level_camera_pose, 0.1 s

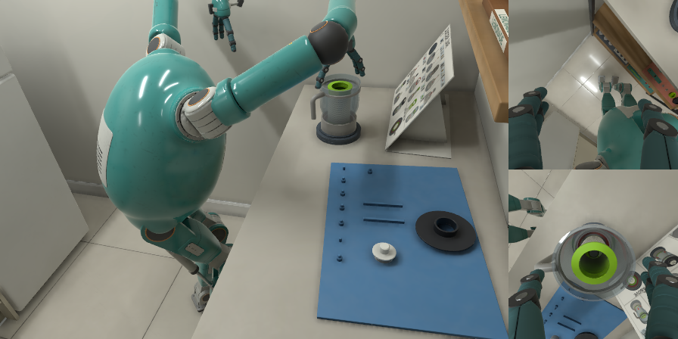R 217 562 1187, 0 100 -1, 90 0 44, 126, tips 0 -80 143, 12 77 145, -12 78 145. L -147 489 1407, 0 100 0, 40 0 -92, 126, tips 0 75 145, 12 -74 147, -12 -74 147. Base. Camera 767, -6 60 80, 100 9 0
R554641547500600499590500544126t500500500i500500500m500500500 L463622602500600500540500408126t500500500i500500500m500500500 B500500500

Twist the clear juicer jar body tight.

R554641547500600500560501580126i500501500m500501500
